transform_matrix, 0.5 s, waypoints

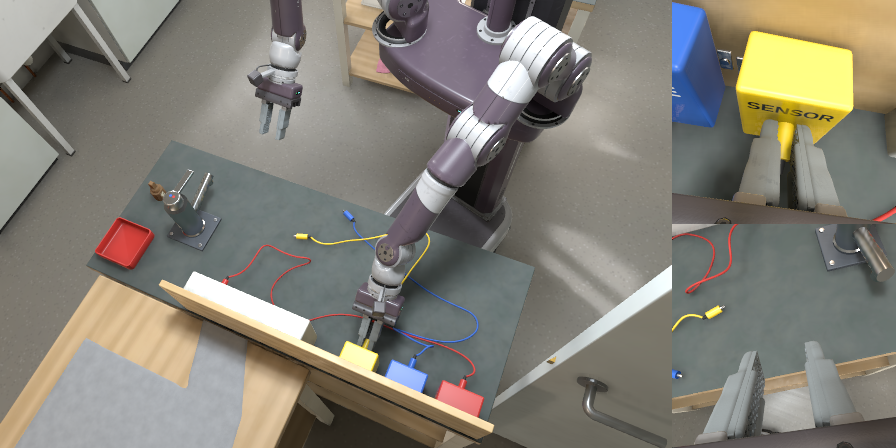R 434 -277 186, 62 17 -76, 25 -97 -1, 34. L 654 194 56, 69 21 -69, 29 -96 0, 13. Base. Camera 828 395 1163, -28 -36 -89, -66 75 -9
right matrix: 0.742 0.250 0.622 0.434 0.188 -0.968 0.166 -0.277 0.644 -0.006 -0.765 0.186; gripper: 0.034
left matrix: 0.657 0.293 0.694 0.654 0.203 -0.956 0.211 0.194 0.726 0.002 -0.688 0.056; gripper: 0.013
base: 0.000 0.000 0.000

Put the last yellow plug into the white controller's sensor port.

right matrix: 0.741 0.250 0.623 0.434 0.188 -0.968 0.166 -0.277 0.644 -0.006 -0.765 0.186
left matrix: 0.657 0.295 0.694 0.639 0.203 -0.956 0.214 0.189 0.726 0.000 -0.687 0.069; gripper: 0.034
